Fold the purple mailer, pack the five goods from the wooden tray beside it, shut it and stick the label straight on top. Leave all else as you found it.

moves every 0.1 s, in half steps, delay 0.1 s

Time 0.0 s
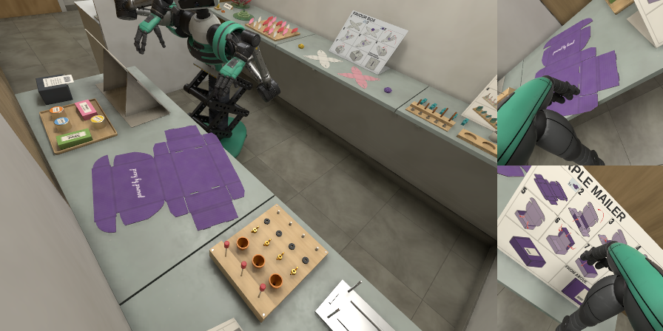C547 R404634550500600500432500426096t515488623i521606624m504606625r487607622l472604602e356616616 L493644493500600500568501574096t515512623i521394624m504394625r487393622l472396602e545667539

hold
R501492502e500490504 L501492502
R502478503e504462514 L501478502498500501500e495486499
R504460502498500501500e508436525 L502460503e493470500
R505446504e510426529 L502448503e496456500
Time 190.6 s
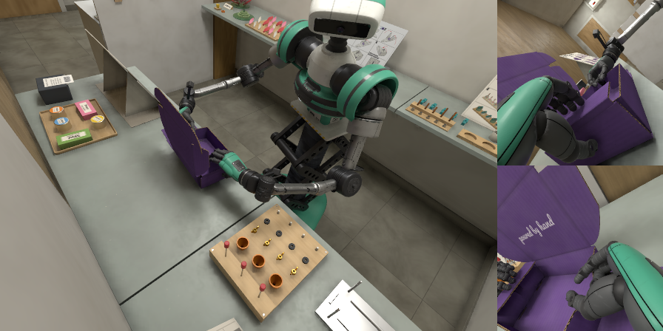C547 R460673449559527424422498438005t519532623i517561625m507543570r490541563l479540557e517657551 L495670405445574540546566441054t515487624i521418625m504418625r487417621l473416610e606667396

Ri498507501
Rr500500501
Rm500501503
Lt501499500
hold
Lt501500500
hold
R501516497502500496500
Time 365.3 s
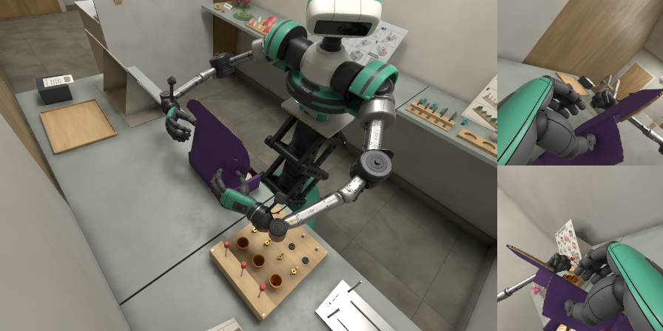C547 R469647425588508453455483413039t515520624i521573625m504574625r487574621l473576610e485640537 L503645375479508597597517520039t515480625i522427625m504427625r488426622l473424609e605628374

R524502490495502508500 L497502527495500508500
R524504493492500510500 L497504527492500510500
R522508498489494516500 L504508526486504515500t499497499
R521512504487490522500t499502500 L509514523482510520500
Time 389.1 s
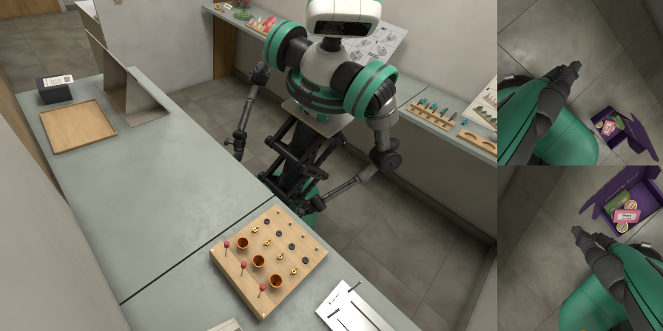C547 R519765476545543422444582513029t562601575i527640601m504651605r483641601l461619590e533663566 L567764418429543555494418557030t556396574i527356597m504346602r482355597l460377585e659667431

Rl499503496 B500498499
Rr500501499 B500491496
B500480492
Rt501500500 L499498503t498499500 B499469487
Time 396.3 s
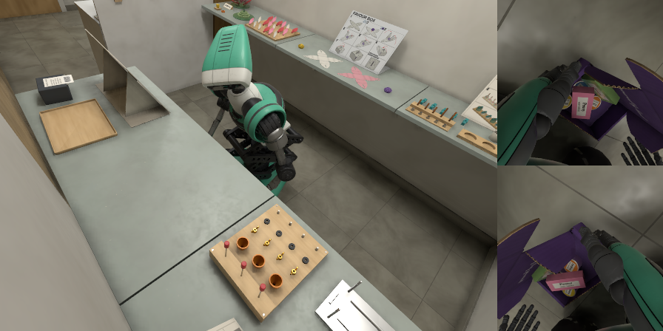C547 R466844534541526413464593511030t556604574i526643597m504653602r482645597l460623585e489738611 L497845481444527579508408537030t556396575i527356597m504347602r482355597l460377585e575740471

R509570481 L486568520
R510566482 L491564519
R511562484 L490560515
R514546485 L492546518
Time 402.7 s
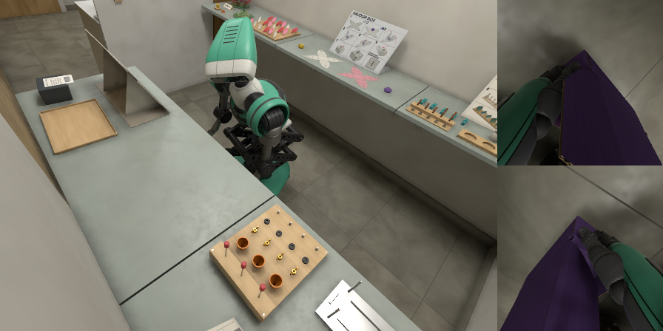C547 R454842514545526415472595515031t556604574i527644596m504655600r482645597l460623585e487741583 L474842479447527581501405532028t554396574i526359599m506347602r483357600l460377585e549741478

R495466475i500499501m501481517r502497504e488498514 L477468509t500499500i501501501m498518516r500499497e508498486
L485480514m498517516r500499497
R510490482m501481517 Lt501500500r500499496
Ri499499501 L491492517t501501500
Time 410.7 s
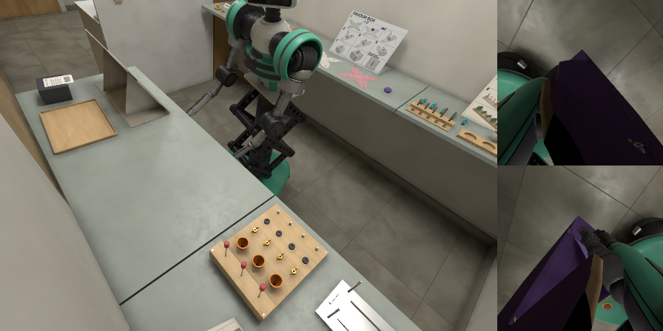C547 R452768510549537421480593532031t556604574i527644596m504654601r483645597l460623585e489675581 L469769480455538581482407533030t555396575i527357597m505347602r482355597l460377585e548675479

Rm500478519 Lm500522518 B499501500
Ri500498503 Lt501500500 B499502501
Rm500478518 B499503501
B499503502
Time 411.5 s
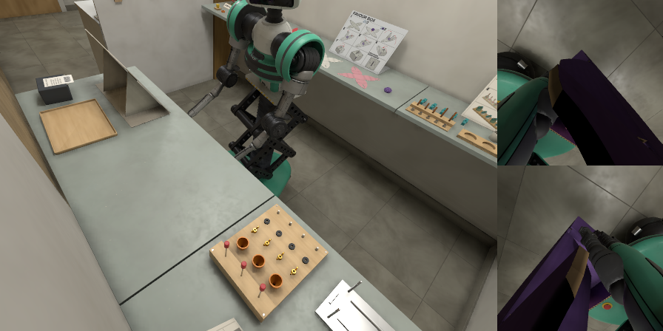C547 R454768508549538421480593532030t556604574i527644597m504653602r482645598l460623585e491675579 L472769478455538581481407533029t556396574i527357597m504347602r482355597l460377585e550675478

Ri501499501r500498502 Lt501500500 B497506502
Rm500479518 B497507503
Lm501521518 B496508503
Rr500499501 B496508503
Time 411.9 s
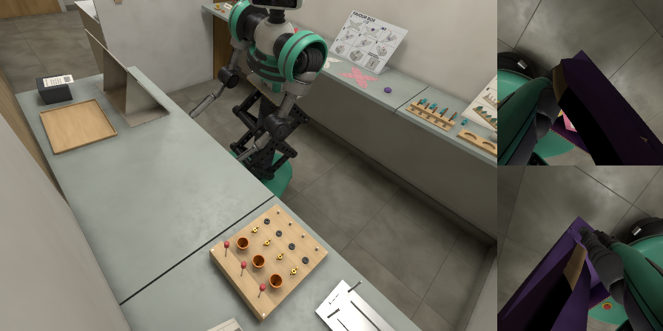C547 R458768505550538422480593532030t556604574i527644597m504653602r482645598l460623585e493675577 L475769475454538580481407533029t556396574i527357597m504347602r482355597l460377585e554675476

Lt499500500m501521517 B496508504
Rr500499501 Lt501501500 B496508504
Lt500500501 B496508504
Rm501478518 B496509504
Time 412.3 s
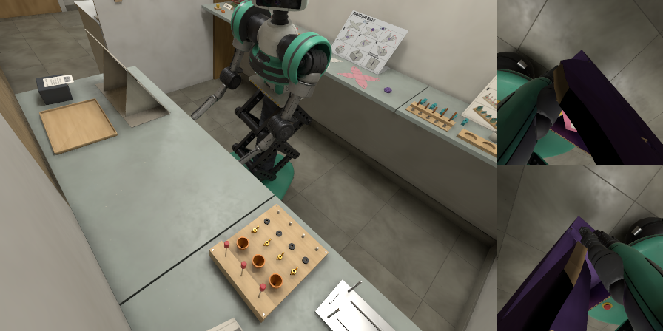C547 R461768502551537422480593531030t556604574i527644597m504654602r482645597l460623585e495675575 L479769473453538580481407533029t556396574i527357597m504347602r482355597l460377585e557675475

Ri500498501 Lt499500500 B495510504
Rm501478519 B495510504
Ri500498502 B495510504
Ri500499501 Lt501500500m502521518 B495510505
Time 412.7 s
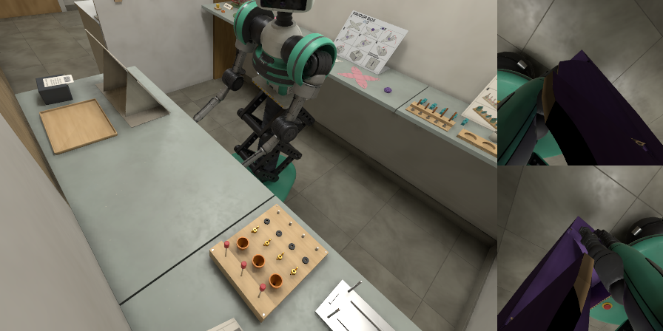C547 R466768498552538423479593531030t556604574i527643596m504654602r482645597l460623585e500675571 L484769469452538579481407532029t555396574i526357597m504347602r482355597l460377585e562675472

L491494519i500503504 B495510505
Ri500498502 Lt502500500 B495510504
Ri500499502 Lt501500500i500503504m501521518 B495510504
Li499504504 B495510505
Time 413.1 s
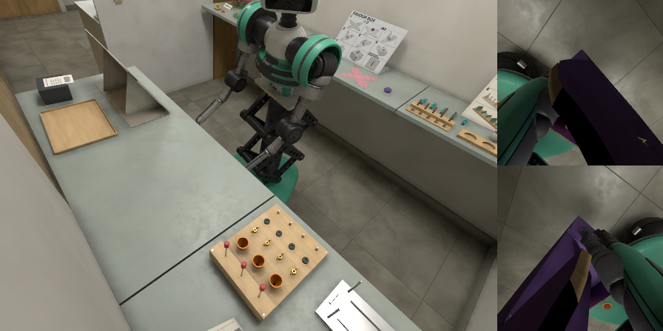C547 R470768495553537424479593531030t556604574i527643596m504654602r482645597l460623585e502675569 L488769466451538579480407532030t556396574i527356597m505347602r482355597l460377585e566675470

Ri500498503m500478519 Lt501500500i499506506 B495510505
Lt499500500i499506505 B495510504
Li499503503 B495510504
L491494517510500506500t497499500i499503503 B495510504
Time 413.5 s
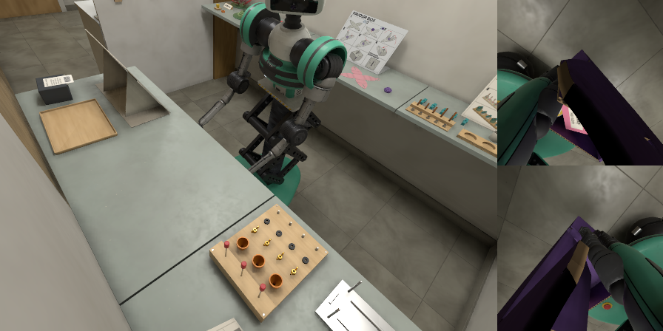C547 R475768491554538424478593531030t556604574i527644597m504654602r482645597l460623585e507675565 L494769463450538578480407532030t556396575i527357597m505347602r482355597l460377585e572675468

Lt498499500 B495509504
B496509504
Lt502500500 B496509504
Rr500498501 B496509504
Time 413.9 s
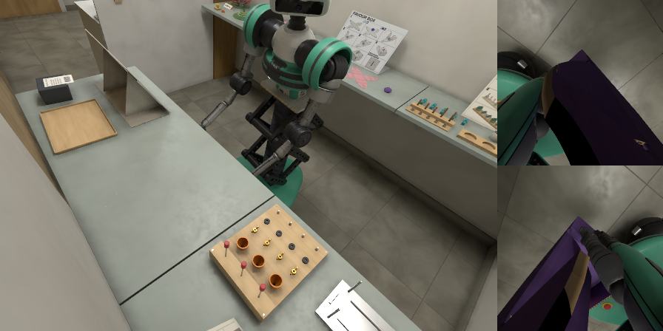C547 R479768489554537425478593530030t556604574i527643597m504654602r482645597l460623585e510675563 L498769460449538577479407531029t554395575i527357596m505347602r482355597l460377585e575675466

L490494518 B496508503
B496507503
Rr500498503 Lt502501500i499504504 B497507503
Rm501478519r500498502 B497506503
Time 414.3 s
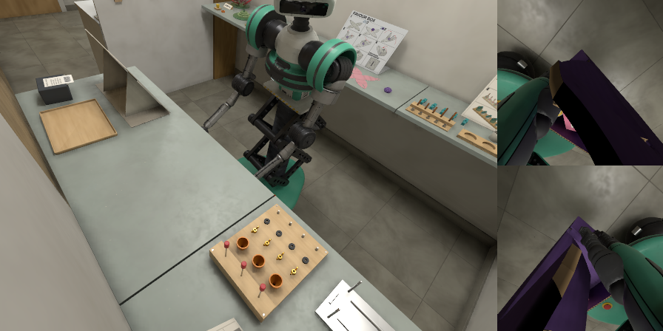C547 R482768486555538426478593530030t556604574i527643597m504653602r482644597l460623585e513675561 L502769458448538577479407531029t555396575i527357596m505347602r482355597l460377585e579675464

Rr500498503 Li499504505m500521518 B497506503
B497505502
Rr500498503 B498505502
Rr500499501 Lt502500499 B498504502
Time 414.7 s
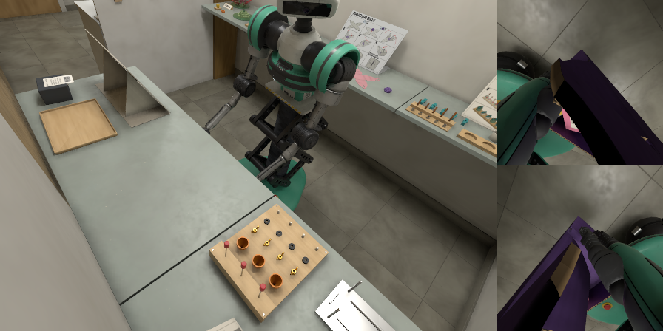C547 R485768484556538426477593530030t556604574i527643597m504653602r482644598l460623585e515675558 L505769456448538577479407531030t555396575i527356597m504347602r482355597l460377585e583675463

Ri499498502 B498504502
Rm501478518
L490492518 B499502501
hold
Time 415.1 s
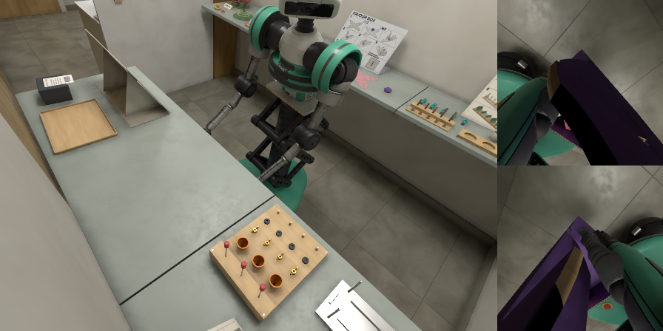C547 R487768483556538426477593530030t556604574i526643597m504653602r482644598l460623585e516675558 L507769455448538576479407531029t556396574i527356597m504347602r482355597l460377585e584675462

Ri500498501
hold
Lt501501500 B500501500
Ri500500501 B499502500
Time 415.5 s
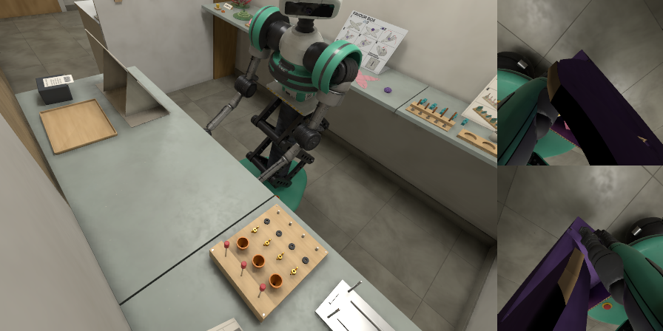C547 R487768483556538426477593530029t556604574i527642597m504653602r482644598l460623585e517675557 L507769455447538576478407531030t556396574i527356597m504347602r482355597l460377585e585675462

Ri500501500 B499502501
Ri500499501 Lt500500501 B499503501
Ri500498502 Lt501500500 B498503502
B498504502
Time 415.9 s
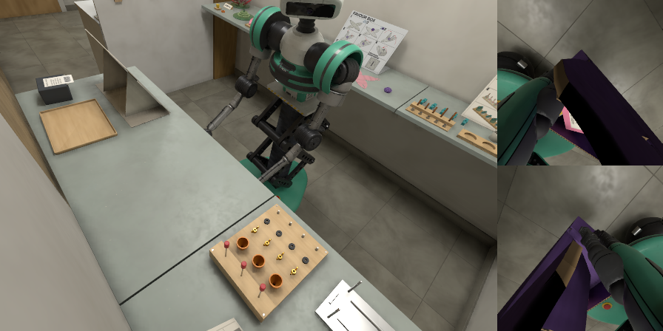C547 R488768482556538426477593530030t556604574i527643597m504653602r482644598l460623585e517675557 L508769454447538576478407531030t556396574i527356597m504347602r482355597l460377585e586675462

Ri500497503 B498504502
Ri500498503r499500501 Lm501521519 B498506502
Ri500498503 B497506503
Rm500479518 Lt501500500i500505504 B497506503
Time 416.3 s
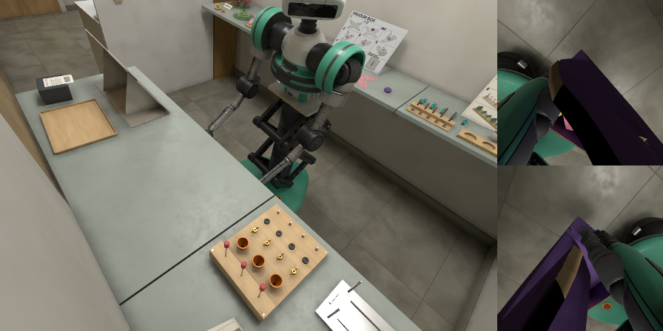C547 R490768480557538427477593530030t556604574i527643597m505653602r482645597l460623585e519675556 L511769453447538576478407531030t556396574i527356597m504346602r482355597l460377585e588675461

Ri500499502r500497503 Lt501500500m501519518 B496507503
Rr501496504 B496508503
Ri500499501r501497503 Lt501501500i499506506m500520518 B496508503
Rr500501499 Lt502501500i499505505 B496508503
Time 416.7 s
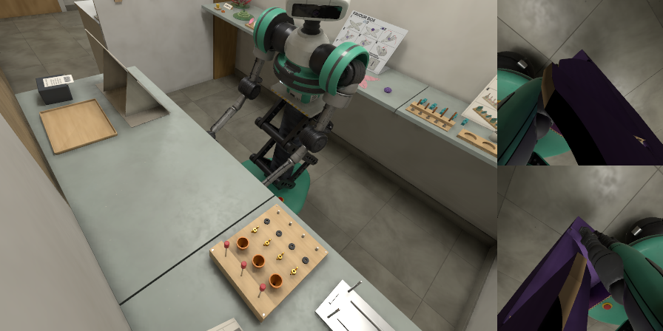C547 R494768478557538427477593529030t556604574i527644597m504653602r482644598l460623585e522675554 L514769451446538575478407530030t556396574i527357596m505346602r482355597l460377585e591675459

Rr500500499 Lt499500500m500521518 B496509504
Rr500501499 Li499505505m500520517 B496509504
Rm501479517 Lm500519516 B495509504
Rr500500501 Lm501519516 B495509504
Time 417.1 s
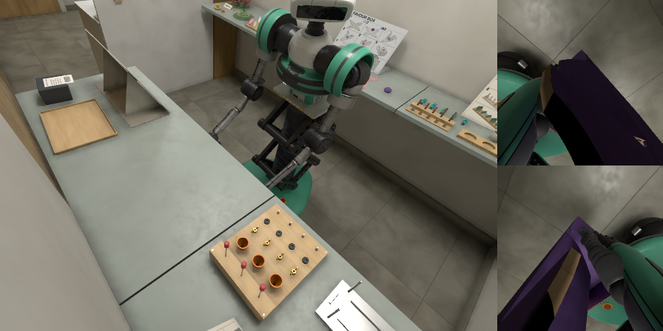C547 R498768475558538428476593529029t556604574i527643598m504653602r482646597l460623585e525675551 L519769448445538575477407530029t555396574i526357597m504347602r482355597l460377585e596675458

Ri500500499 Li500504505m501520516 B495510505
Ri500500499m500480517r500500499 Lt501500500 B495510505
Ri500500498r500500499 Li501505506 B495510504
Ri500500498r500499500 Li501505506m502520517 B495510504
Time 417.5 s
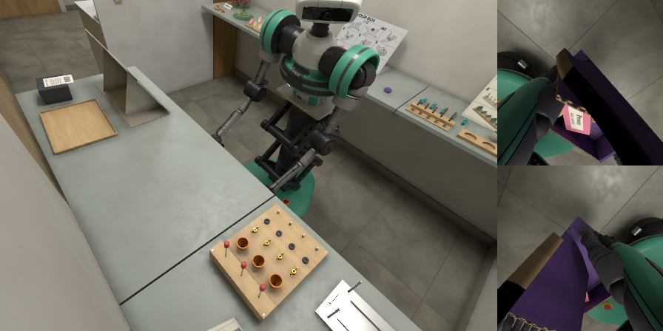C547 R503768472559538429476593529029t556604574i527643598m504653602r482645598l460623585e529675549 L524769445444538574477407530029t555396574i526357597m504347602r482355597l460377585e601675456

Ri500501497r500501499 Lm502521518 B495510504
Ri500502496 Li500504505 B495510505
Ri500502495r501501498 B495510505
Ri500503494r501500498 B495510504
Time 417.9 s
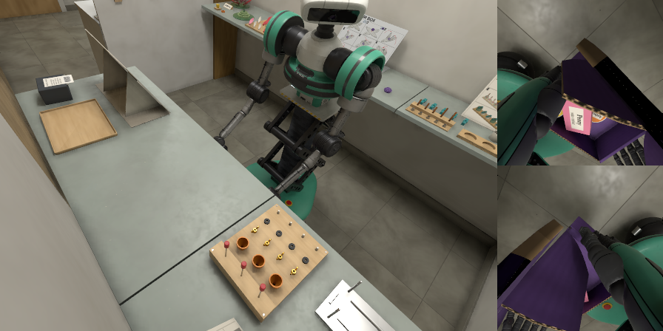C547 R508768469560538430476593529031t556604574i527645596m504654602r482645597l460623585e534675545 L530769442443538573477407530029t556396574i527357597m505347602r482355597l460377585e607675454

Ri500502495 Li500503504m501520517 B496510504
Ri500499501 Li500504504 B496510504
Ri500499502m501480518r500501497 Li499505505 B495510504
Ri500499503r500500497 Li499506506 B495509504
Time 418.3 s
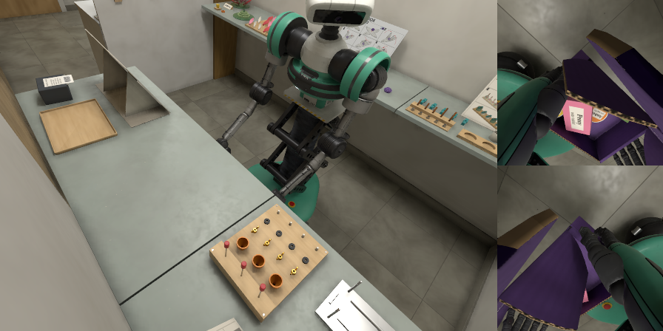C547 R512768466561538430475593528031t556604574i527645593m504654601r482645598l460623585e536675543 L534769440442538573477407529029t556396574i527357597m505347602r482355597l460377585e611675452

Ri500498503 Li499503504m500520518 B496509504
Ri500498503m501478520r500501496 B496508504
Rr500500497 Li499503503 B496508504
Rr500499502 B496507503
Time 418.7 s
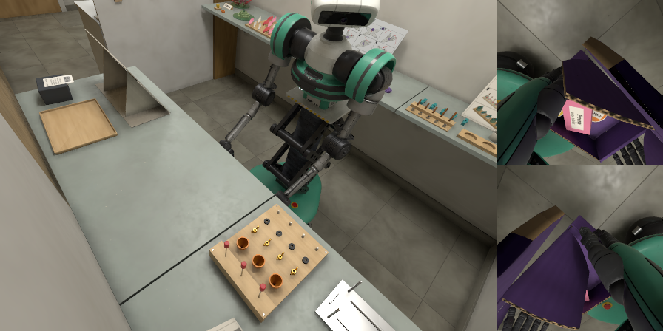C547 R517768464562537431475593528031t556604574i527645595m504655600r482646593l460623585e540675541 L539769438442537572476407529030t556396574i527357597m504347602r482355597l460377585e615675451

Ri500498503m501477520r500498504 Li499504504m501520517 B497507503
Rm501476521 Li499502502m501519516 B497507503
Ri500497504r500499502 B497506503
Rr500499502 B497505502
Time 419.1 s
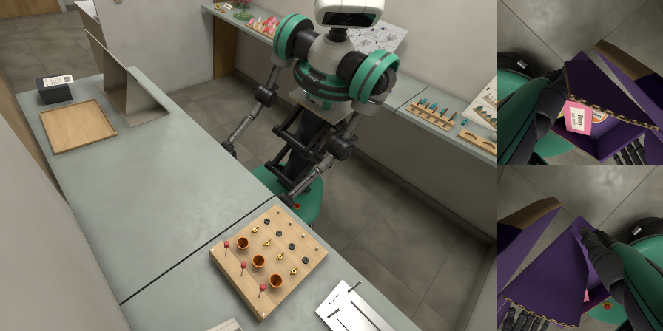C547 R521768462562538432475593528031t556604574i527645596m504655600r482645596l460623585e544675538 L543769435441538571476407529028t556396574i527358599m504348603r482356598l460377585e620675450

Ri500497503r500499502 Li500502500m501518515 B498505502
B498505502
Rm501476520r500498503 Li500502500m501518515 B498503501
Rr500499502 Li499503502 B498503501
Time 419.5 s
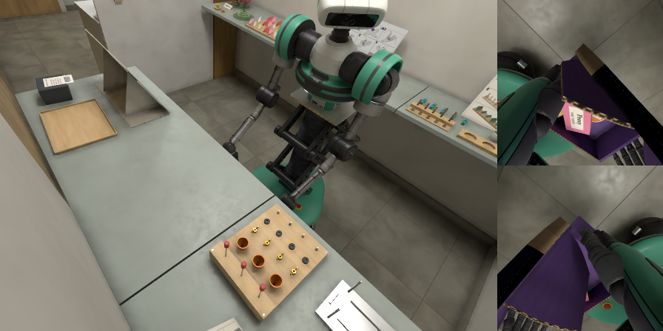C547 R523768460563537432475593528030t556604574i527644596m504654601r482645597l460623585e545675537 L545769434440538571476407529029t555396574i527357596m505347602r482355597l460377585e622675449

Rm501476519 Li499503502
Ri500498502 Lm500519517
Rr499500500 B500501500
Rr499500500 B499503502
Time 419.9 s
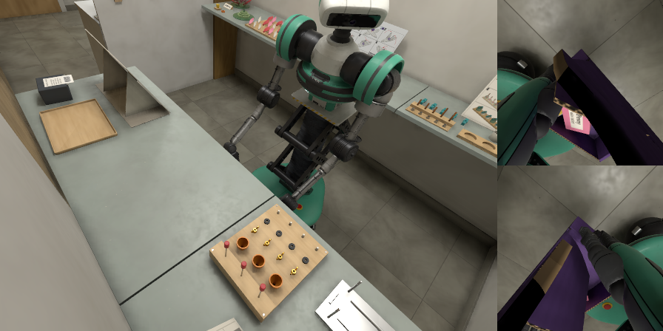C547 R523768460563538432474593528029t556604574i527643597m505653602r482645598l460623585e546675537 L546769434440538571476407529029t555396574i527357595m505346601r482355597l460377585e623675449

Rr500500499 Li500503504 B496508504
Rr501500500 Lm500520518 B494512505
Lr500501502 B495511504
Rm500478518 Li500503505
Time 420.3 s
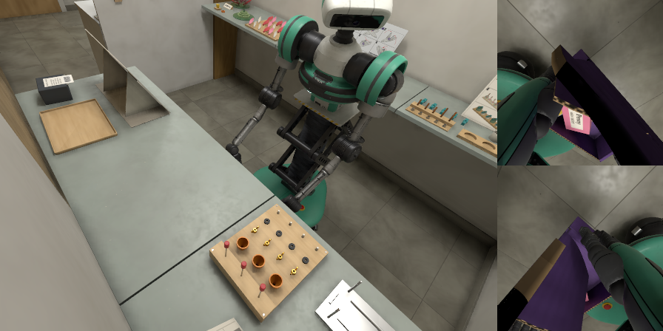C547 R528768458564538433474593527029t556604574i527642598m505653603r482645597l460623585e549675535 L551769432440538570475407528030t555396574i527357595m504346601r482355597l460377585e626675448

hold
Lm500521519r500500501
Ri499499501 Li500504505
Li500504505r500501501
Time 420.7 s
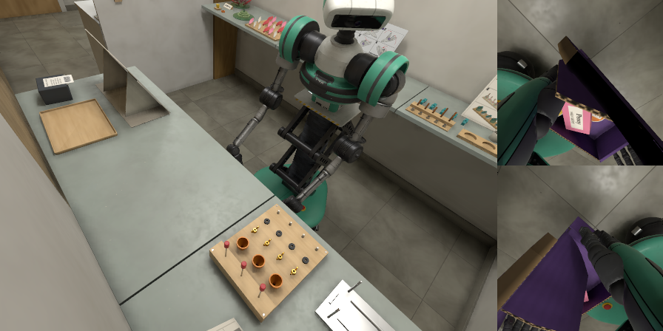C547 R528769457564537433474593527029t556604574i527643598m505653602r483645598l460623585e550675535 L551769432440538570475407528030t555396574i526356596m504346601r482354597l460377585e628675447

Rm500479518 Lm500521519
Ri499499502 Li500504505m500521518r500501501
Rr499501499
Ri499499502r499501499 Lm501520517r500500499
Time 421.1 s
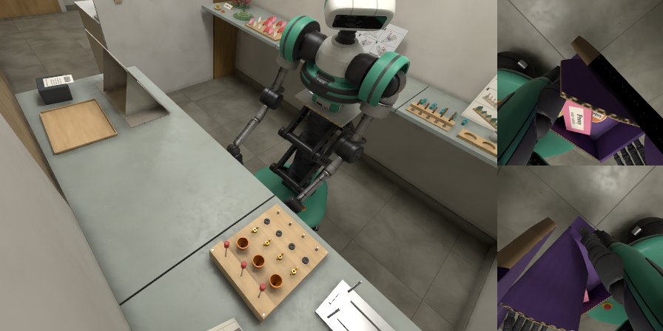C547 R528768457564538433474593527030t556604574i527644597m504654601r483646597l460623585e550675535 L551769432440538570475407528029t555396574i526357597m504347602r482356599l460377585e628675447

Ri500499501 Li501504504m501520517
Ri500498502r500500499 Lr501499498
R515492486i500497503m501477520 L487492517r501499497
R517480490i500498502r500499501 L490480518i500503503m501519516r500499497
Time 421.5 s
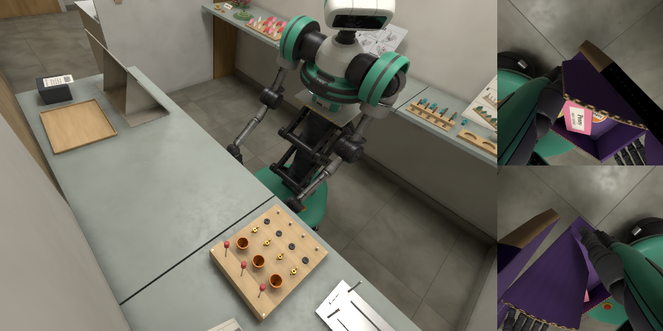C547 R528768457564538433474593527031t556604574i526644596m504654601r482646597l460623585e550675535 L551769432440538570475407528029t555396574i527357598m504347603r483357600l460377585e628675447

R518464492i500498502e511506526 L493462520i500502502r500499497
R521440492m501477519r500499501e507506552 L496438521r500498496e551510516
R523420496r500500499e503502568 L498420524508498509500m500519515r500498495e568506504
R527412498489500493500r500501498e509500567 L499412526r500497494e572500492
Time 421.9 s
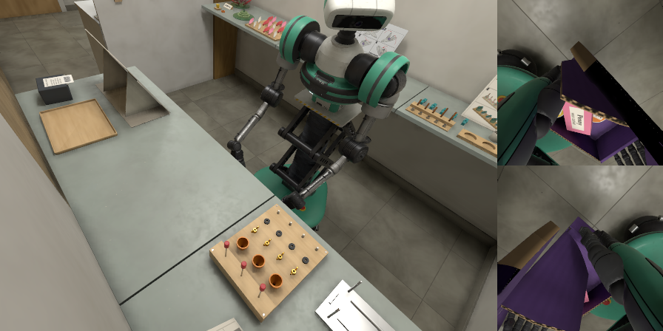C547 R529758459563538433474592528029t556604574i527643598m505652603r482644599l460623585e551676546 L553758433439538569475408529029t555396574i527357597m505347603r483355598l460377585e639676449

R527410498r500501498 L500410528m500518515r499497494e563498493
R526410496i500501500m500479517r500501497 L499410526509502511500m500519516r499500500e553496495
R526410496489500493500r500501497 L499410526m500520517r500501502e546494496
R526410496m500480517r500501496 L499410526r500501503
